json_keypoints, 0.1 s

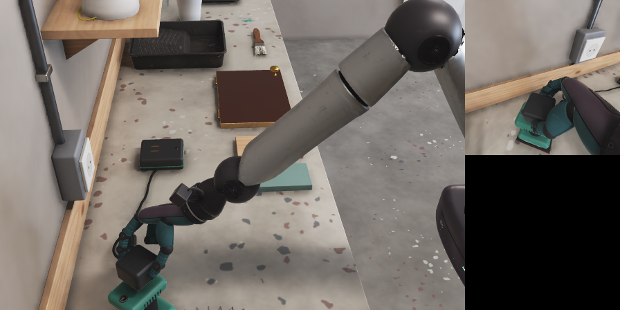R 717 24 166, 37 44 -82, 76 -65 -1, 50, tips 15 17 124, 23 82 125, 6 82 125, -10 42 56, -22 42 51. Camera 598 642 875, -5 -79 -61, -100 6 1
{"arm": {"points": [673.3, -28.0, 264.6, 690.8, 47.0, 166.2, 743.8, 1.8, 165.8], "thumb": [15.1, 17.1, 124.4], "index": [23.5, 81.7, 125.5], "middle": [5.8, 81.8, 125.1], "ring": [-10.4, 42.2, 56.2], "little": [-22.0, 42.1, 51.0]}}

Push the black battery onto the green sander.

{"arm": {"points": [671.0, -30.6, 257.7, 694.3, 41.3, 160.6, 736.3, 6.2, 160.1], "thumb": [19.1, 59.1, 109.4], "index": [21.5, 59.7, 121.5], "middle": [5.8, 59.8, 119.1], "ring": [-10.6, 42.4, 56.1], "little": [-21.3, 41.3, 51.6]}}
